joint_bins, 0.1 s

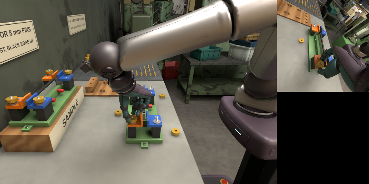R joints -50 47 -50 79 5 90 125, 509 75 102, 1 0 -100, -55 -84 -1, 28, tips 14 25 124, 24 69 125, 6 68 125, -10 43 56, -22 42 51. Torso joints 625. Base. Camera 502 531 408, -3 -90 -44, -100 2 1

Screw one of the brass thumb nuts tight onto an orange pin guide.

120 117 129 144 112 102 108 79 128 128 128 128 128 128 128 128 128 128 128 129 128 128 128 128 128 128 128
